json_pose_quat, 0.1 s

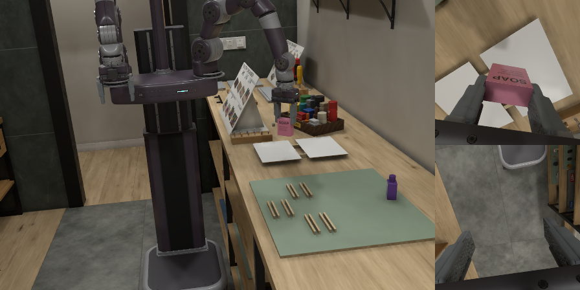R 307 -166 316, 0 0 -100, 0 100 0, 94. L 285 453 167, 1 -1 -100, -67 -74 0, 55. Base. Camera 1960 29 705, -94 9 -34, 12 99 -7
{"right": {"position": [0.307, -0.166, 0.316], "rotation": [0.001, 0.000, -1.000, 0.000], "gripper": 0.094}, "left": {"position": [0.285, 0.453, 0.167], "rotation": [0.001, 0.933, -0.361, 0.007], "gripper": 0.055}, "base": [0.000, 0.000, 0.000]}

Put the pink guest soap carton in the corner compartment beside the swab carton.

{"left": {"position": [0.239, 0.481, 0.169], "rotation": [0.002, 0.924, -0.383, 0.001], "gripper": 0.049}}
